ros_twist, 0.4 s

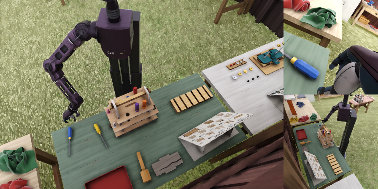R 399 -332 94, 22 7 -97, 29 -96 0, 27, tips 13 12 104, 12 66 105, 5 37 62, -8 34 56, -18 33 50. Base. Camera 822 197 1300, -50 -3 -87, -9 100 1

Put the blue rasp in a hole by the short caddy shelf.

twist: {linear: {x: 0.016, y: 0.017, z: -0.025}, angular: {x: 0.02, y: -0.03, z: -0.05}}
gripper: {position: 0.026}
thumb: {thumb_x: 0.000, thumb_y: 0.000, thumb_z: 0.000}
index: {index_x: 0.000, index_y: 0.000, index_z: 0.000}
middle: {middle_x: 0.000, middle_y: 0.000, middle_z: 0.000}
ring: {ring_x: 0.000, ring_y: 0.000, ring_z: 0.000}
little: {little_x: 0.000, little_y: 0.000, little_z: 0.000}
cmd_vel: {linear: {x: 0.000, y: 0.000}, angular: {z: 0.000}}
